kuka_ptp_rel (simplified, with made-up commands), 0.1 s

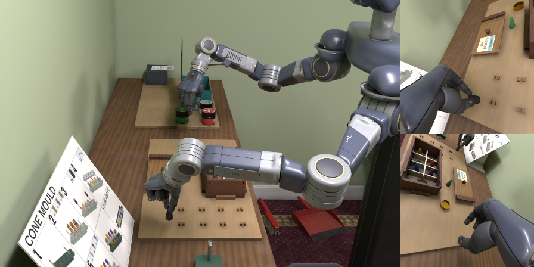R joints 54 68 -56 74 86 -89 -48, 541 -289 148, 0 0 -100, 50 87 0, 15, tips 15 25 125, 15 68 126, 6 44 74, -10 40 66, -22 39 59. L joints 43 76 -79 57 100 -65 -42, 618 232 80, -7 -6 -100, -64 77 0, 0, tips 14 -36 125, 16 -56 126, 7 -44 67, -10 -41 59, -22 -41 54. Torso joints 510. Base. Camera 602 1225 755, -5 -91 -42, -100 4 4

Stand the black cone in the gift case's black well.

R: GRIP(15.6)
L: PTP_REL {A1 0.58, A2 0.07, A3 -0.10, A4 2.76, A5 -0.52, A6 -0.10, A7 1.69}
